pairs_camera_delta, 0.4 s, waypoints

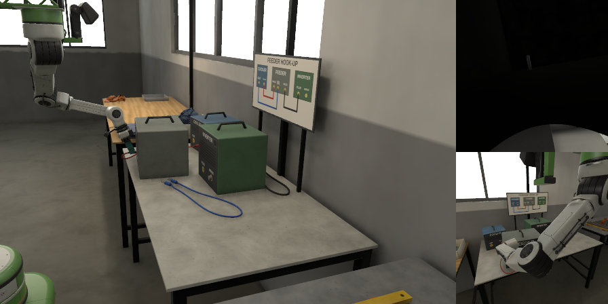R -528 -9 1977, 31 87 38, 28 30 -91, 31. Base. Camera 655, 3 -96 -29

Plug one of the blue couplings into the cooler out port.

position x=-9 y=-17 z=-27 rotation rx=-0.6 ry=-2.7 rz=-0.4 | base forward=+0 left=+0 turn_left=+0.0
